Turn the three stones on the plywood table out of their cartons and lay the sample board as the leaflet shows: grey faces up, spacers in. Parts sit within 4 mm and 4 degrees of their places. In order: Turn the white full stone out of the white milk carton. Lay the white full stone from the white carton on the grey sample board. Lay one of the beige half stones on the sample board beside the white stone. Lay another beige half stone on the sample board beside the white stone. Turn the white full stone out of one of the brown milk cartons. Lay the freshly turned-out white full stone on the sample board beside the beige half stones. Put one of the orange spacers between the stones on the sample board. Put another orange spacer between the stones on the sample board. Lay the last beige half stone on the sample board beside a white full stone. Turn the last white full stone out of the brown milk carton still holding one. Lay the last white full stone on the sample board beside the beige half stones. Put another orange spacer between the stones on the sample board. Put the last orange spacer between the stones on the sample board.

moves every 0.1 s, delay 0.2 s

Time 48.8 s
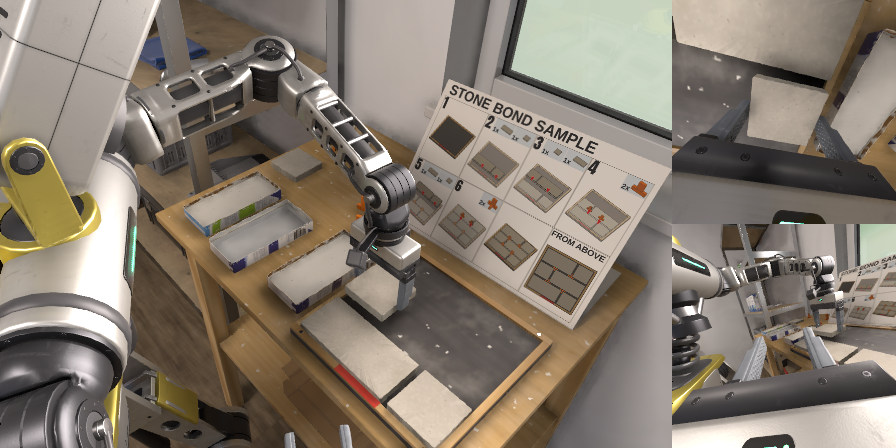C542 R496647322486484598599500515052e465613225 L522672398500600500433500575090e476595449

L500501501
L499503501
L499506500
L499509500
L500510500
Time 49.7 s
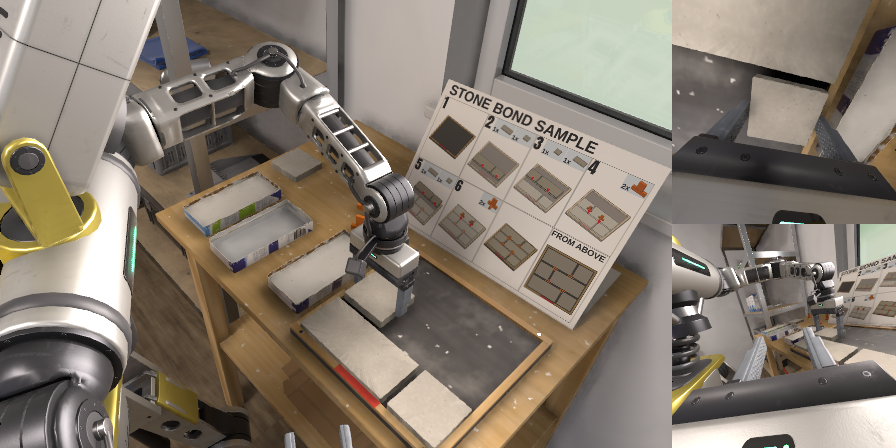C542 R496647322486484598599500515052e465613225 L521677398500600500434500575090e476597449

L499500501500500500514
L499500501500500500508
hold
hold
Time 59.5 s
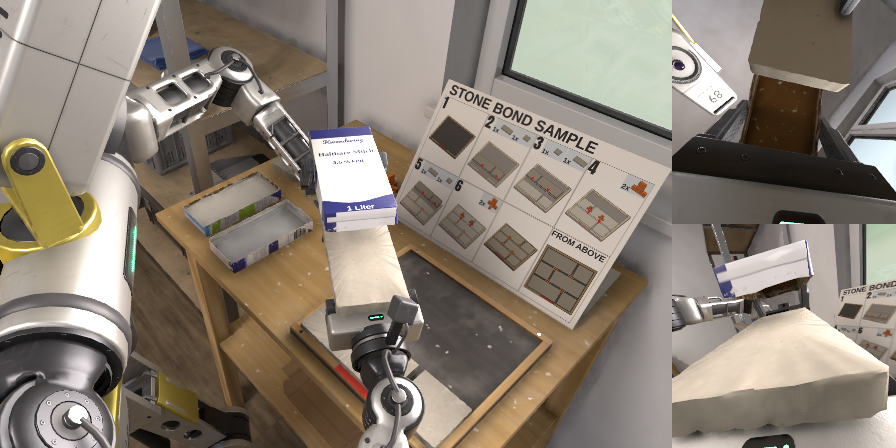C542 R509624374486484598599500514052e492640253 L506604397509423437599500514093e453608469

L478497512502496480500
L467507500503493466500e502502499
L463514493503491460500e507504496
R500499500 L464517492502491458500e505504497
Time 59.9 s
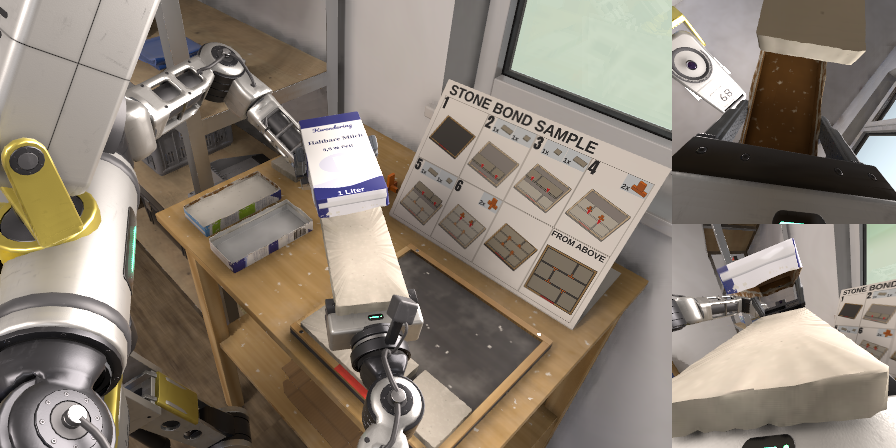C542 R509624374486484598599500515052e492640253 L501602402500424435597485518093e449607471

L468520494501492458500e503505498
L474523496501493458500e504502498
L480526499499495458500
L486528501498496458500
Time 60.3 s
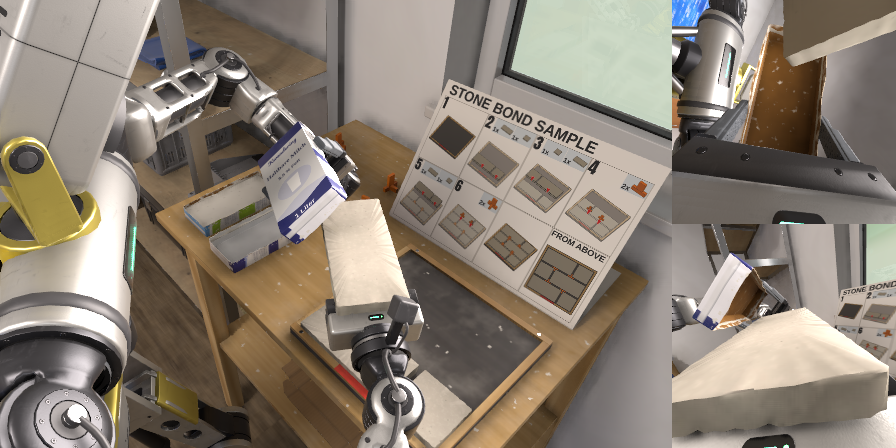C542 R509624374486484598599500514052e492640253 L484611399461441429560426529093e451609470

L491530503497497458500
L496532506496499458500e506501496
L500534508496500458500e507499496
L503535509496502457500e505500497
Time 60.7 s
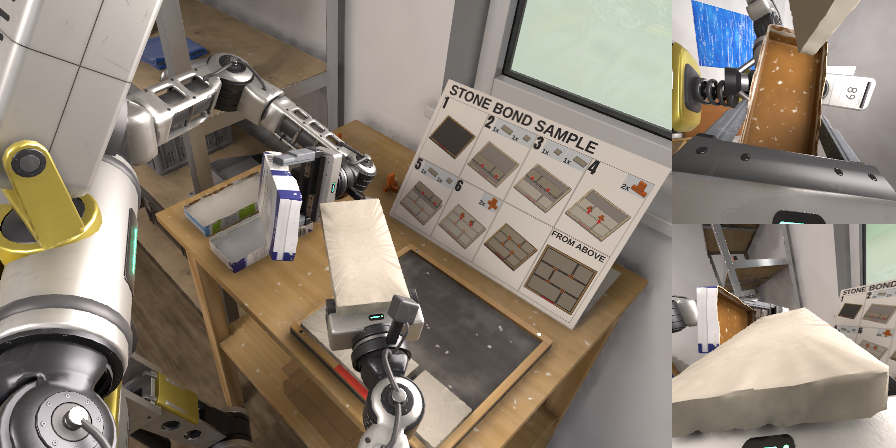C542 R509624374486484598599500514052e492640253 L479622399439469427509406533093e453610469

L507536511495504458500e505501497
L510537514495507458500e503500498
L514538518495510459500e505501497
L518538521496513460500
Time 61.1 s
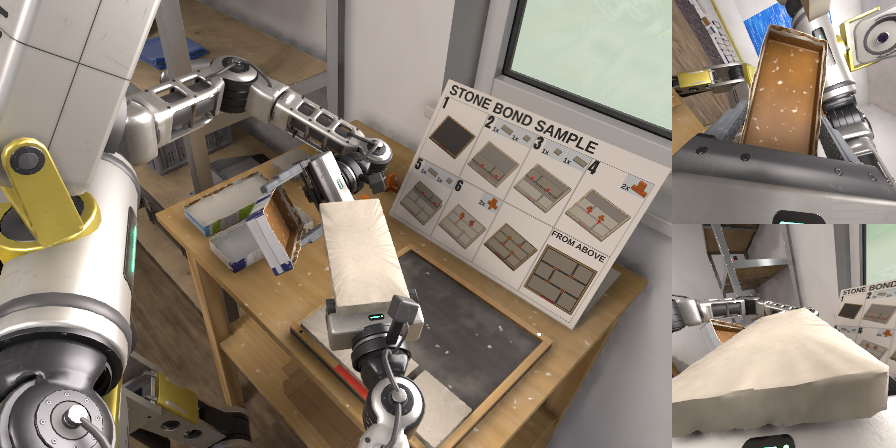C542 R509624374486484598599500514052e492640253 L480638404429508430452422540093e456610467

L522538524497517461500
L525538527499519462500
L527538529499520463500
L526538527500520466500e500500500
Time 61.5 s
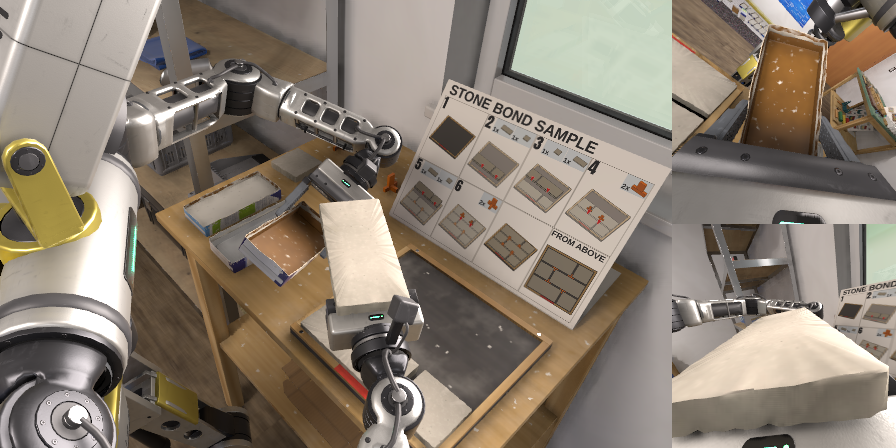C542 R509624374486484598599500514052e492640253 L488655413434547442425464556093e458611466

L517535518500513478500e499502500
L507530507500506490500
L502526502
L501521501
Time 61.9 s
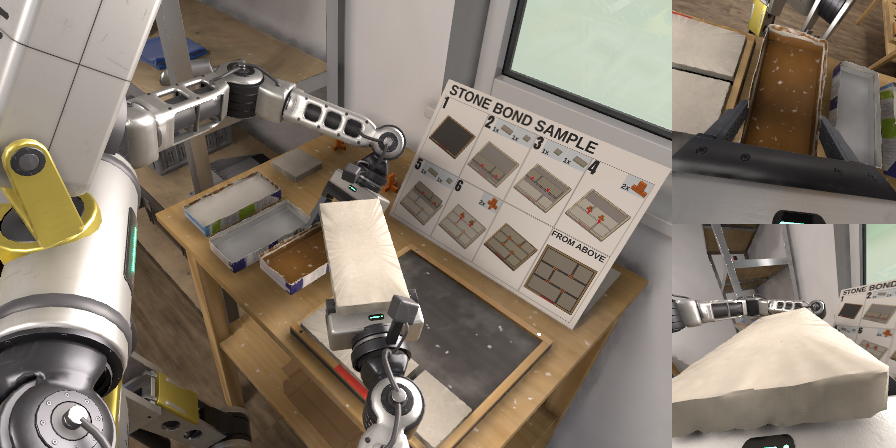C542 R509624374486484598599500514052e492640253 L498671424449575458434498575093e459612465

L500512500
L500503500500500499514
L499500500500500499509
hold
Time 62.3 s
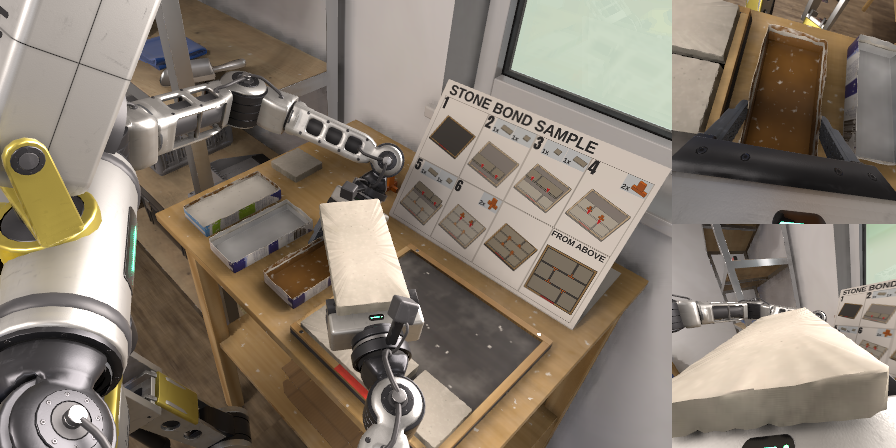C542 R510624374486484598599500514052e492640253 L499680424450576459436500577093e459616464

hold
hold
hold
L500487500
L500473500
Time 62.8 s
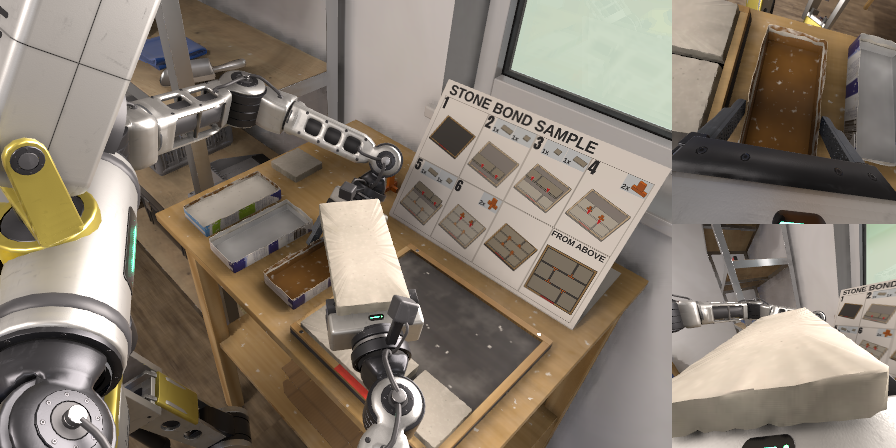C542 R509624374486484598599500514052e492640253 L499680424451577459436500577102e459616464

L501461499
L502455498501498497503
L508460495503491486500
L513469492505484476500
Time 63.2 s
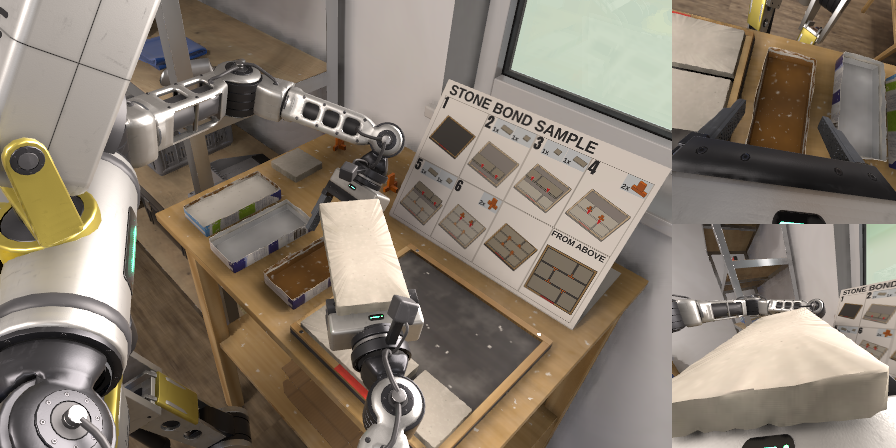C542 R509624374486484598599500515052e492640253 L499667424452577459435501576104e458612466

L515473490507480472500e464482519
L514473488509478473500e467483514
L509467487512475478500e477482508
L503458485514473484500
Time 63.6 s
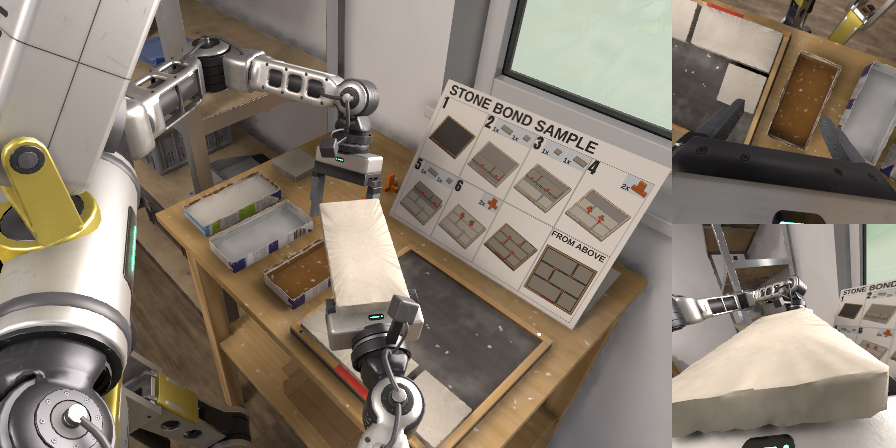C542 R509624374486484598599500515052e492640253 L505653421493592460422520559105e445604473

L498452484516471490500
L494449483516470495500
L492448480515471498500
L492451476513472501500e538454466
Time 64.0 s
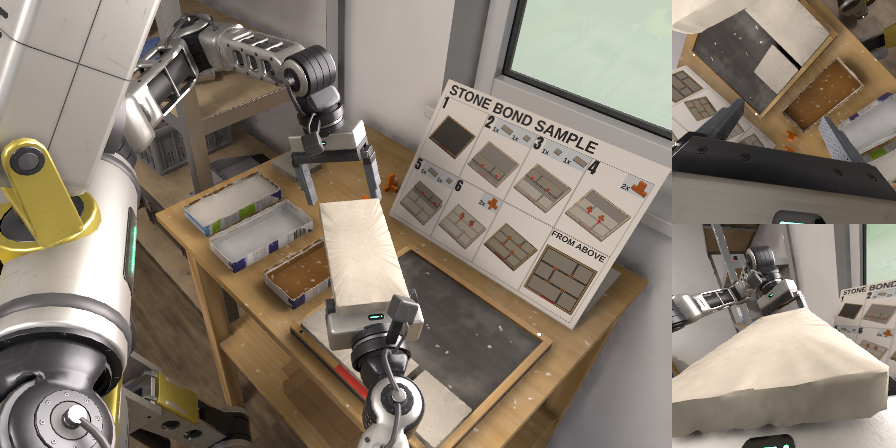C542 R509624374486484598599500515052e492640253 L505631413527596492407528524105e445590472

L495457467510476504500e538453457
L499464458505481507500e533454450
L505476450499487509500e529464450
L511486445494493510500e529481453
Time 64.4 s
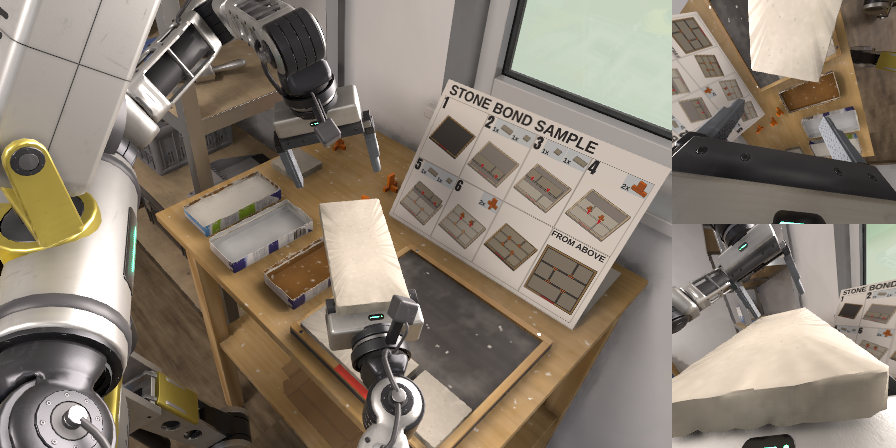C542 R510624374486484598599500514052e492640253 L503611398520597515402521493105e461570454

L514494442490498511500e529495456
L514500445489500510500
L510509461492500507500
L505516480495500503500
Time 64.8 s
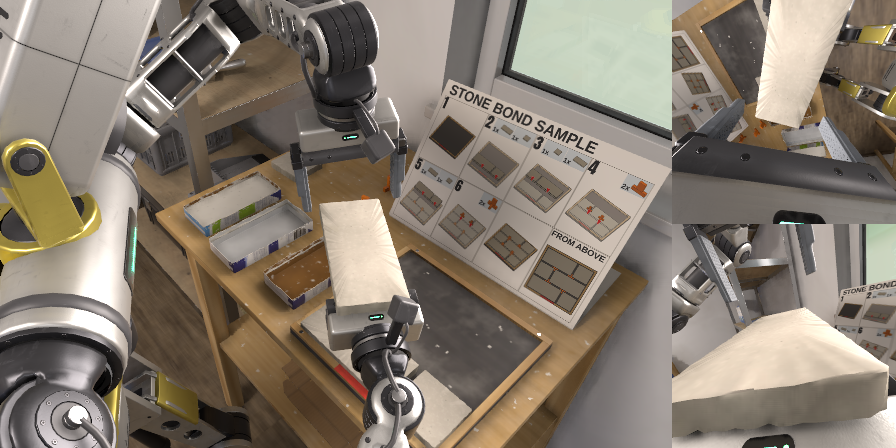C542 R510624374486484598599500514052e492640253 L508607377505600507401506485105e471565438

L502512493497501501500
hold
hold
hold
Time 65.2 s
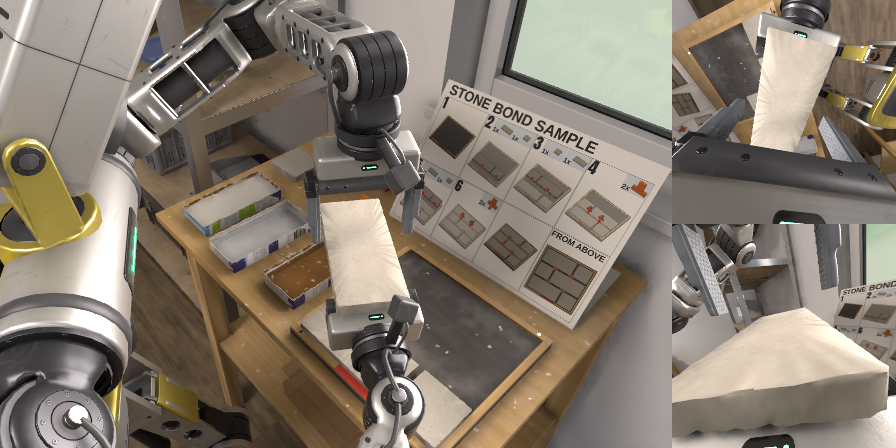C542 R509624374486484598599500515052e492640253 L510612368500600500401500486105e477568431

hold
L499508500500501500500
L499515500500502500500
L500517500
L500515500
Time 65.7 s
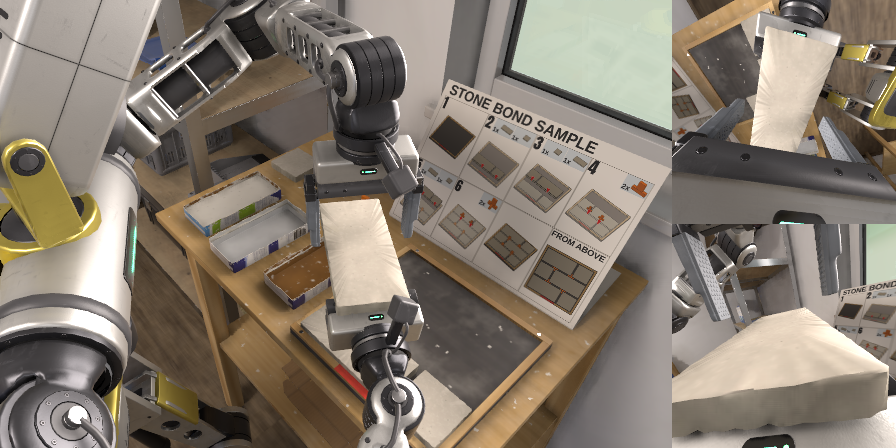C542 R509624374486484598599500514052e492640253 L510614368500600500401500487105e477569432

L500509500
L500503500
hold
L499500500500500500467
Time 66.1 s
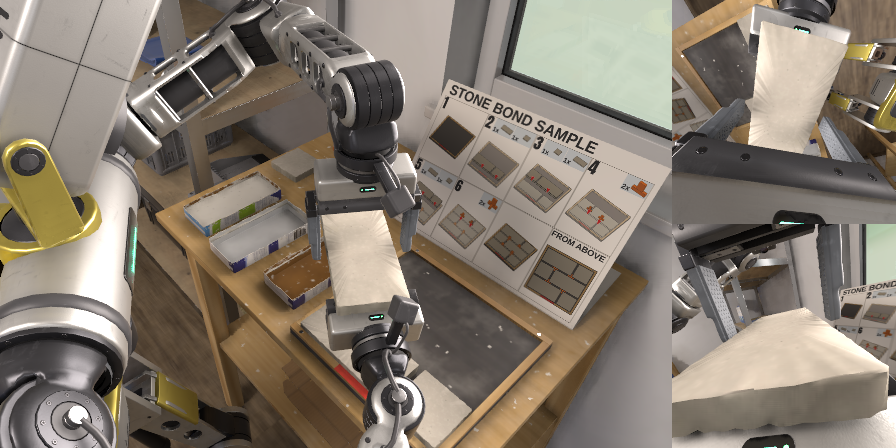C542 R509624374486484598599500514052e492640253 L510619368500600500401500488105e478571433

hold
hold
hold
hold
hold
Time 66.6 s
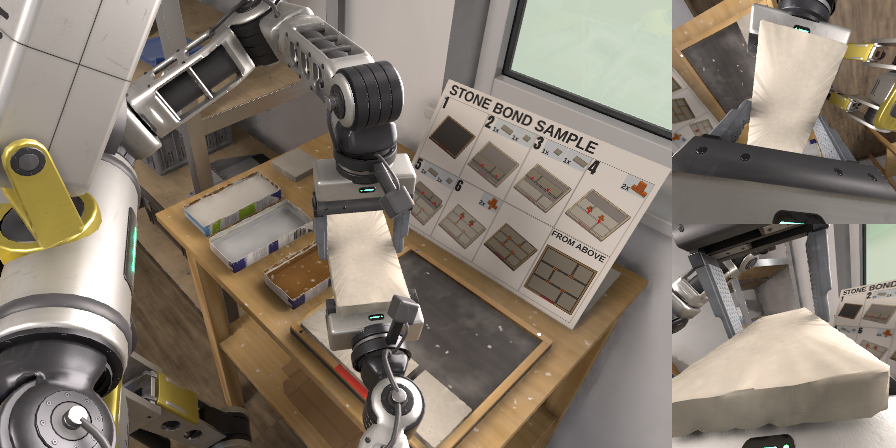C542 R509624374486484598599500514052e492640253 L510619368500600500401500488086e478571433

hold
R500500498
R501505489
R503511478
R505512463e478494475
R506509452e474486469 L501497500
R506504446e473480468 L502489500
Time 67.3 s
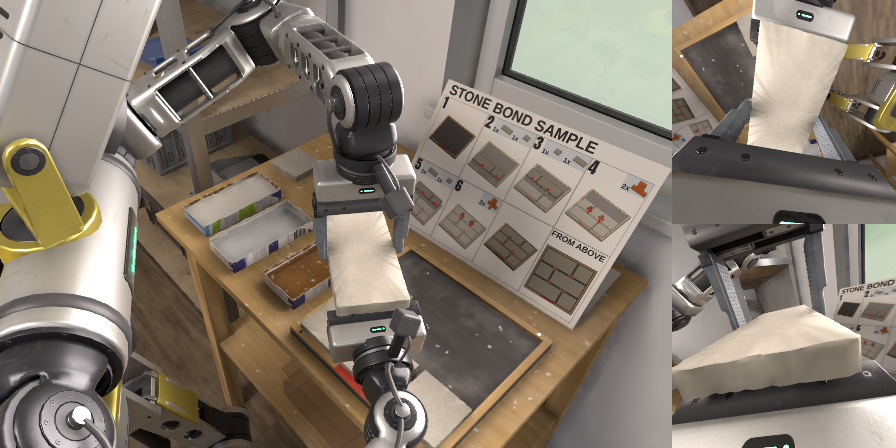C542 R510626369486484598599500514052e488640250 L510620368500600500401500488086e478572433

R507499444e474475470 L504485500500498500500
R506496445e476470473 L514505501500493500500
R506496448 L525529503500488500500
R506497458 L531543504500485500500
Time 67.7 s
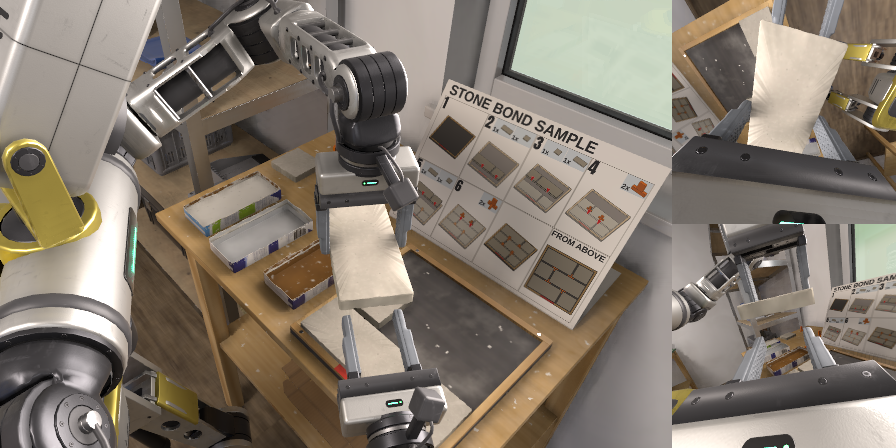C542 R514628343486484598599500514052e474628233 L512616368500600500401500485086e478571431

R504498470 L532546503500484500500
R501499485 L531546503500485499500
L532546504500485499500
R500500500 L532546504500485500500
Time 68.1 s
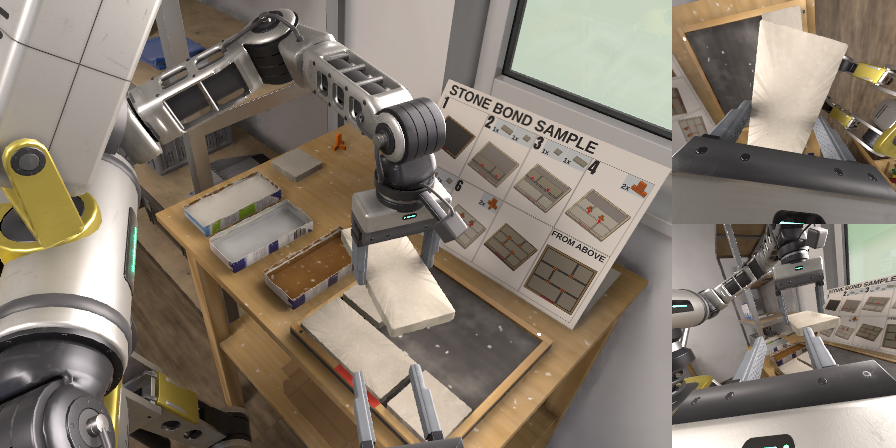C542 R516627328486484598599500514052e470620228 L523633370499600500406499466086e483579429

L531546503500485500500
L530545503500485499500
L528544503500486499500
L519536502500491499500
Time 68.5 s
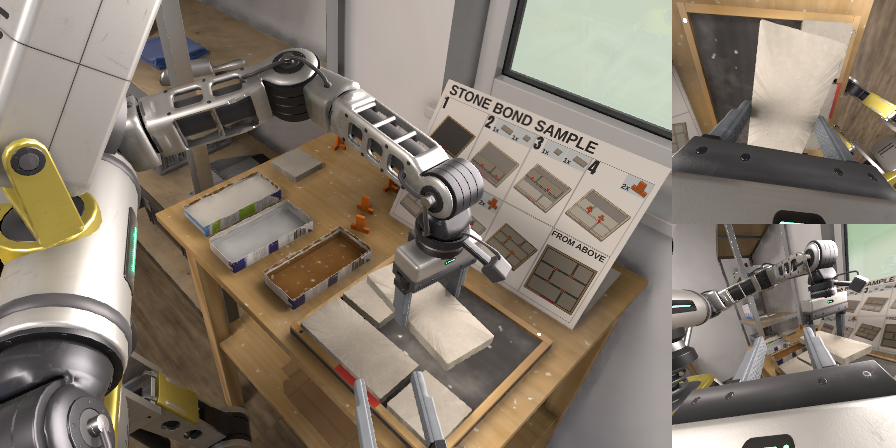C542 R516627326486484598599500514052e469620228 L539657372499600500418499443086e489594421

L509526501500496499500
L503513500
hold
hold
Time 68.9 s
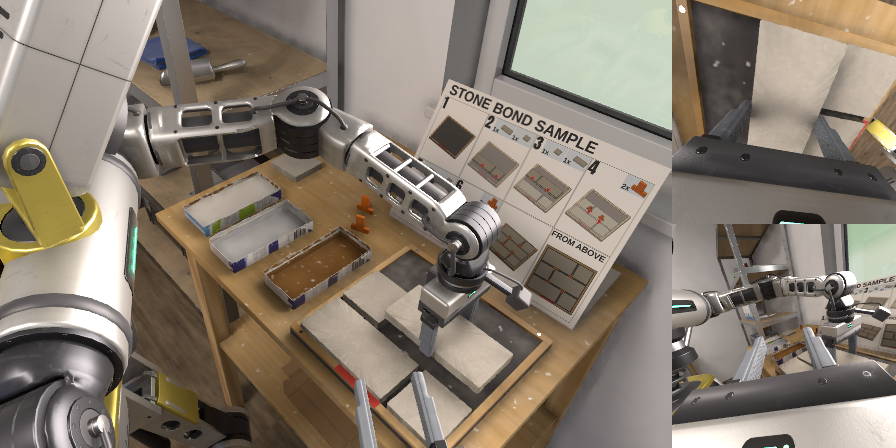C542 R516627326486484598599500514052e469620228 L546671373500600500425500434086e490601417

hold
hold
L500501500
L500503500
L499506499
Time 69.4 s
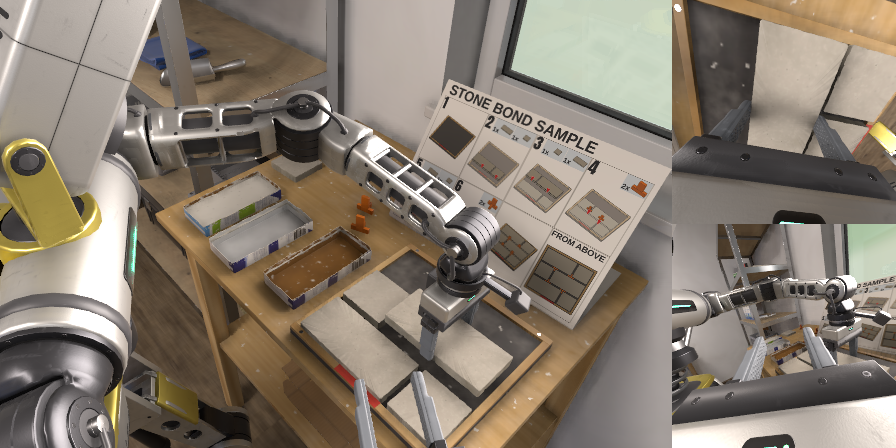C542 R516627326486484598599500515052e469620228 L546672373500600500425500434086e490602416

L499508499
L500509500
L501508500
L501505497
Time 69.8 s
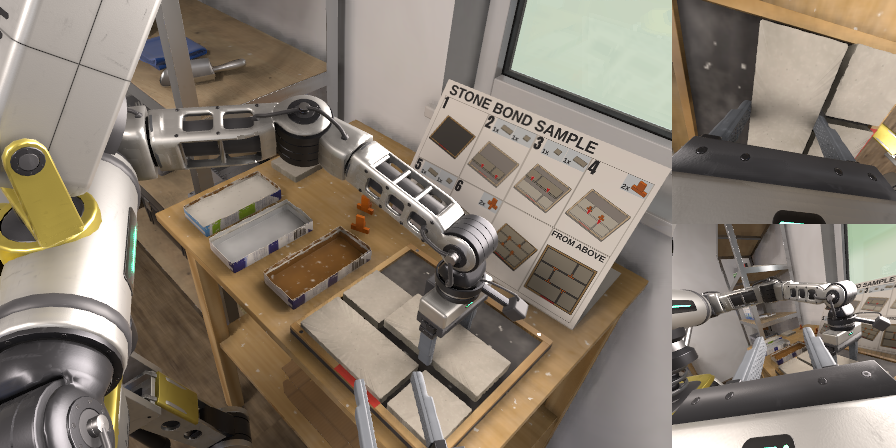C542 R516627326486484598599500515052e469620228 L546675372500600500425500434086e491604416

L501502495
hold
L500500499500500500514
L500500499500500500504
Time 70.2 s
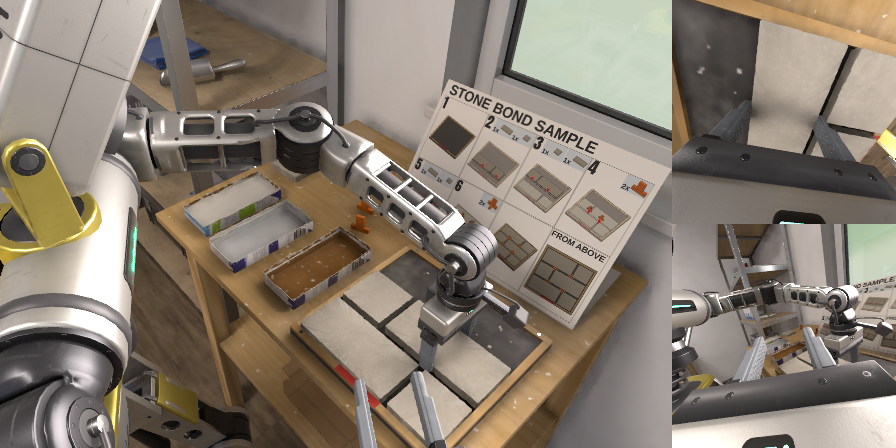C542 R516627326486484598599500515052e469620228 L546678371500600500425500434086e491606414

hold
hold
hold
hold
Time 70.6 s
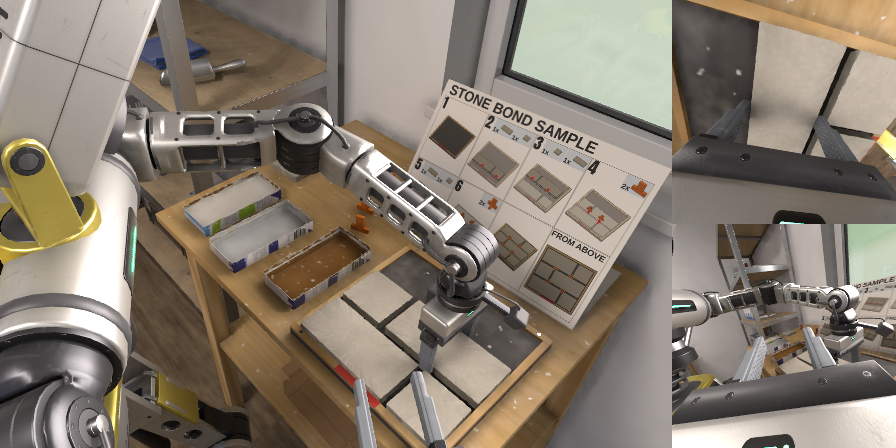C542 R516627326486484598599500514052e469620228 L546678371500600500425500434090e491606414

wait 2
L500491501
L499481502500499500500
L498479509500496499500e498482512
L496484519501490498500
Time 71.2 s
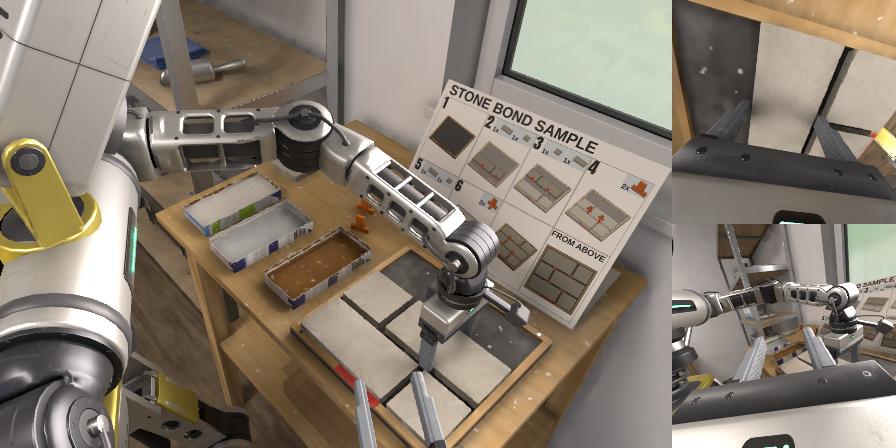C542 R516627326486484598599500515052e469620228 L546674371500600500426500433090e491603415

L492488537501481496500
L488492553501474494460
L487493561501471493460
L486494562501470493460
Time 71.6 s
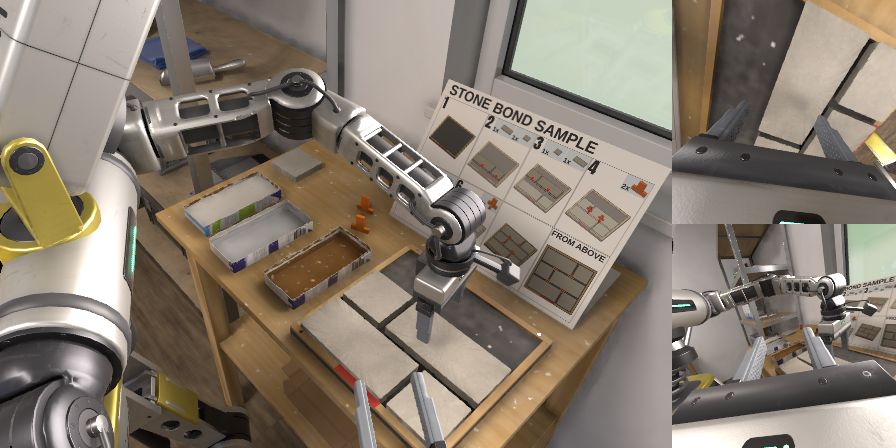C542 R516627326486484598599500514052e469620228 L543668383505600502441504419088e488597425

L486494561501471493479
L487495562501472494500
L487496562501473494500
L487497562502475494500e468493531
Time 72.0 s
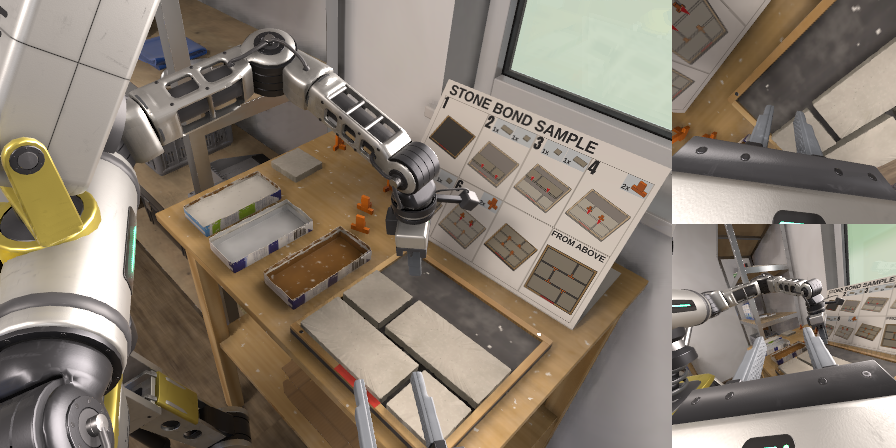C542 R516627326486484598599500515052e469620228 L536666414515598509489510401029e473590451

L487497562502476494500e468495527
L487497562501477494500e467500526
L487499563501478494500e466503524
L487499563501479494500e468504520
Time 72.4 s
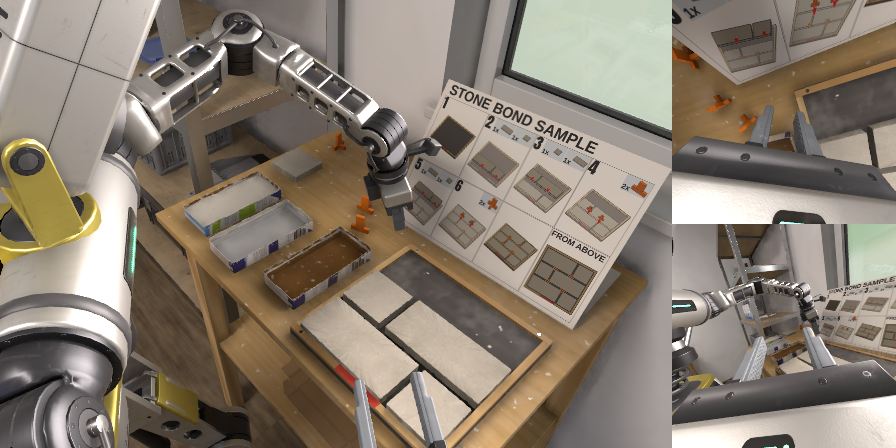C542 R516627326486484598599500515052e469620228 L531664438520597516523512403029e462589461

L486499562501480495500e469504517
L485499562500482495500
L484499561500484496500
L483499561500485497500
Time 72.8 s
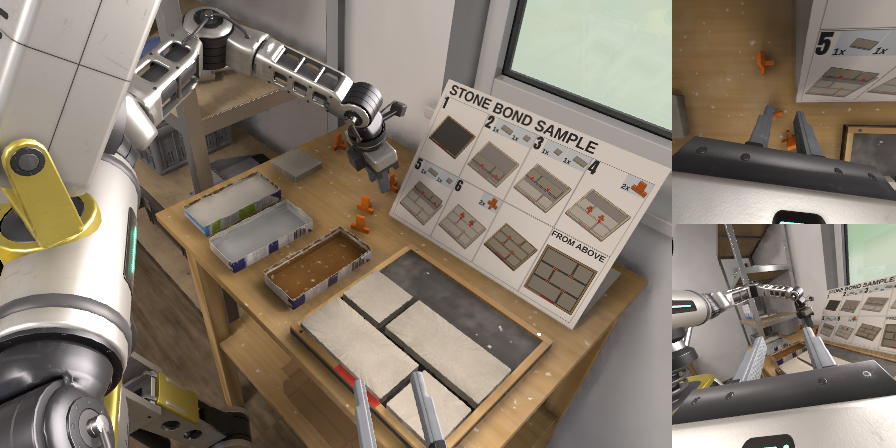C542 R516627326486484598599500515052e469620228 L525664466522595523553509415029e447591471

L483500561500487497500
L482500560499488497500
L481500560499489498500e488505504
L481500560499490498500e492502502
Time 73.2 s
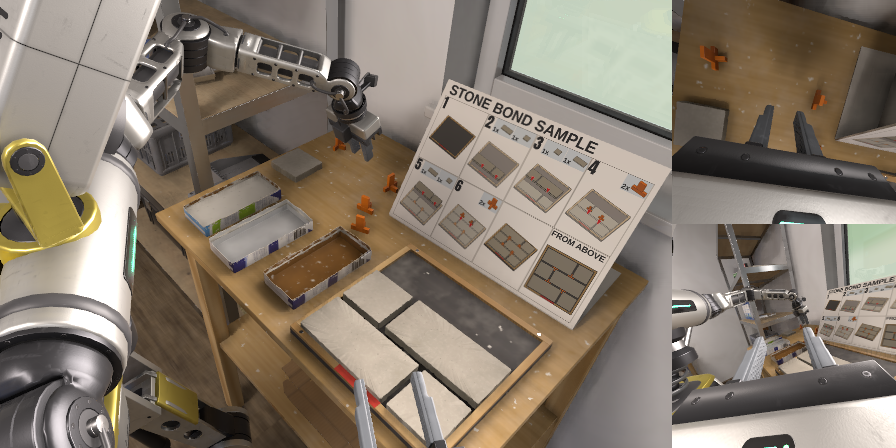C542 R516627326486484598599500514052e469620228 L516664497521594527572504431029e434595476

L481500559499491498500
L482503556499491499500
L487510539499493499500
L494516521
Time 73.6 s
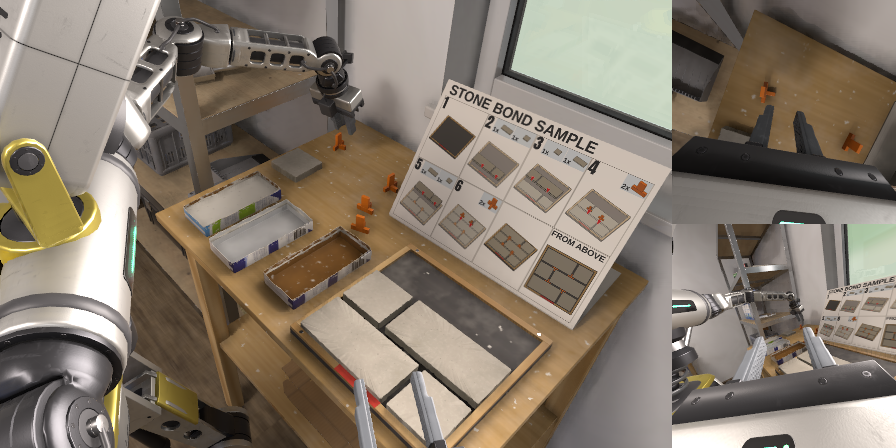C542 R516627326486484598599500514052e469620228 L507664523519594528581501442029e433597476

L498512508501499500500
L500504502
hold
hold
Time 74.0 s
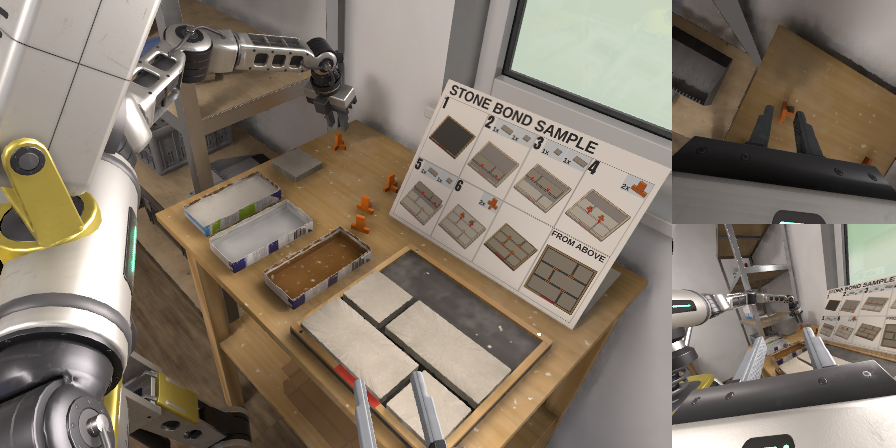C542 R516627326486484598599500514052e469620228 L505669529519594528583500445029e435600476

hold
L501508499500503500500
L501516499500505500500
L501519499
L501516499
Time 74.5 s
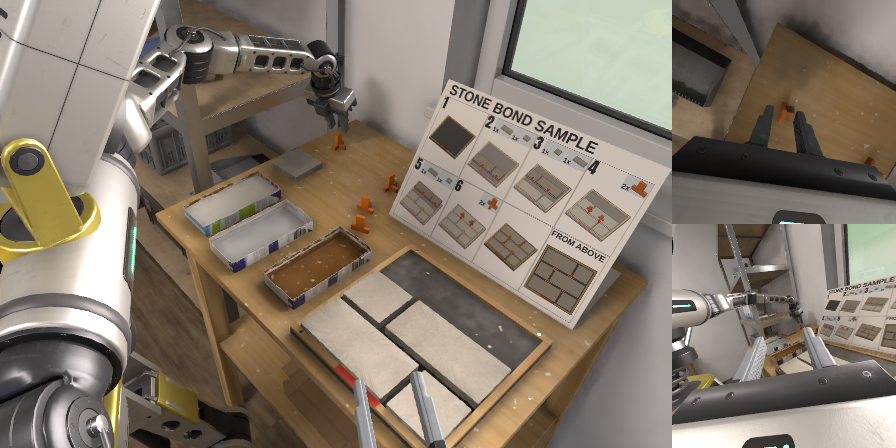C542 R516627326486484598599500515052e469620228 L505672528520594528581500441029e436601476

L501509500
L500503500
hold
L500500500500500500471
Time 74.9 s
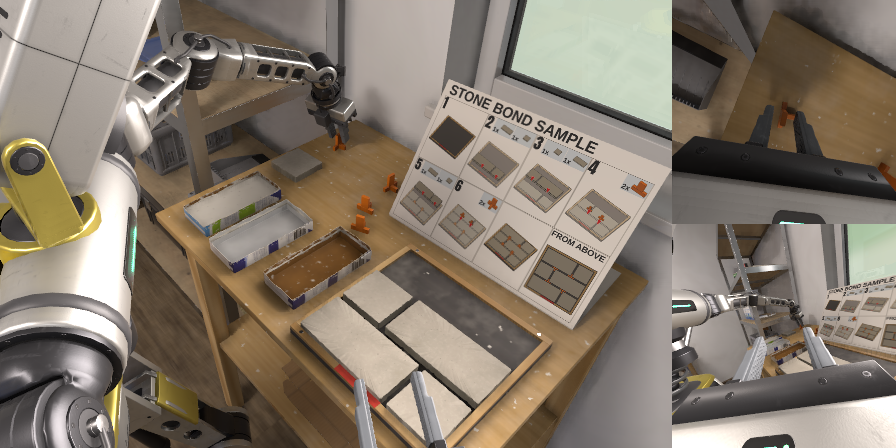C542 R516627326486484598599500515052e469620228 L506677528520594528581500441029e437603476

hold
hold
hold
hold
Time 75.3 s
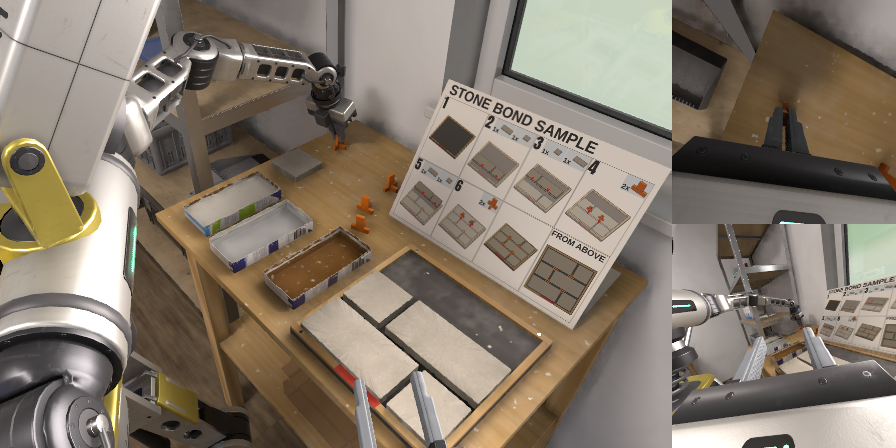C542 R516627326486484598599500515052e469620228 L505677528520594528581500441006e437603476

hold
L500486500
L500474497500501499500
L503473481500506500500
L507480462500512500500
L511486448500516500500
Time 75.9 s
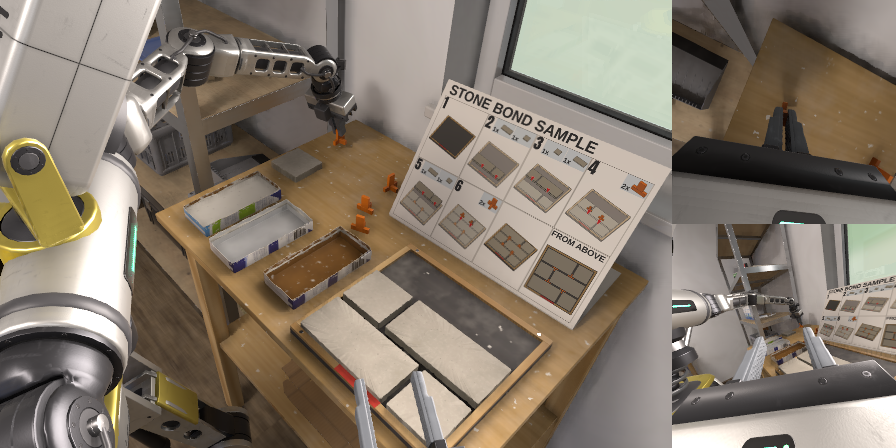C542 R516627326486484598599500515052e469620228 L506671528521594528580500440006e434601476

L512491441499518500500e487492501
L513493438499519501500
L512494437499519501500
L512494437499519500500
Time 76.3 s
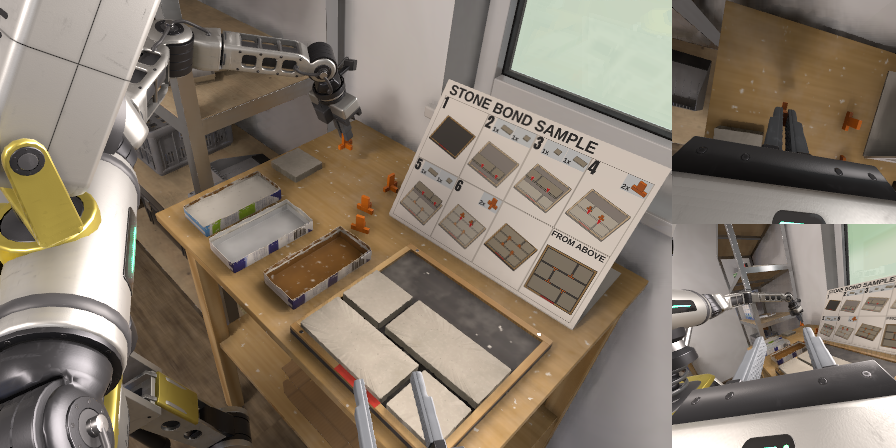C542 R516627326486484598599500515052e469620228 L510664507527594523565500424006e427597477

L512494438500520500500
L512495437500520500500
L512496437499519500500e517492496
L512496437499519500500e522490494
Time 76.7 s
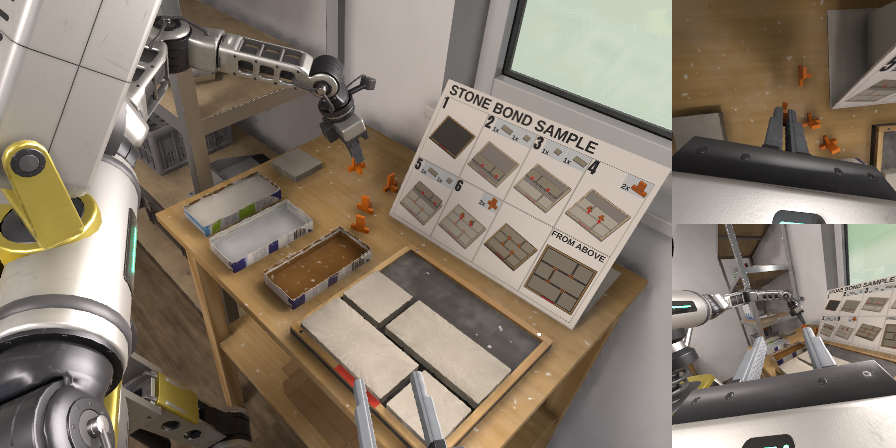C542 R516627326486484598599500515052e469620228 L516661475532594513536501407006e429595477

L512497437499520500500e526491492
L511499437500520500500
L511499437500519500500
L512499437499519500500
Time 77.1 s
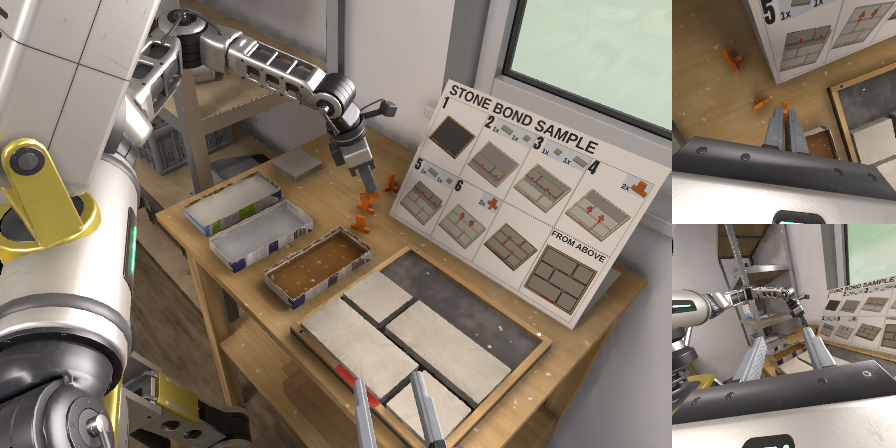C542 R516627326486484598599500515052e469620228 L521659451534594504511500401006e437592475

L511501438499519500500e535492481
L511502438500519500500
L511502438500520500500
L511503437499519500500
